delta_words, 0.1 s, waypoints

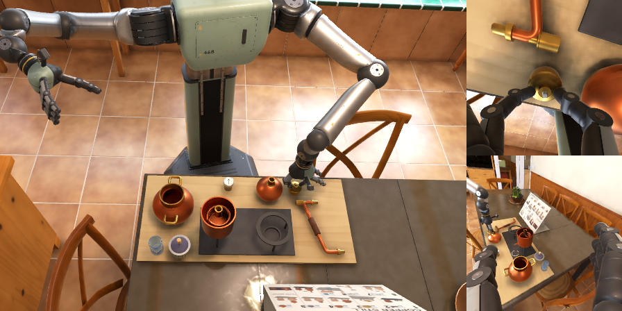R -386 846 743, 79 27 -54, -50 -23 -84, 126, tips 0 -75 145, 23 74 147, 0 74 147, -23 74 147. L 317 1333 787, 1 100 0, -98 1 -20, 24, tips 0 22 145, 23 -103 129, 0 -20 146, -23 -103 129. Base. Camera 2164, 4 82 56, 100 -5 0

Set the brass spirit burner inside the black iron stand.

R right 1 tipaway 0 L down 2 tipnear 1 open 1t500501500i500500500m500499501r500500500 B500500500
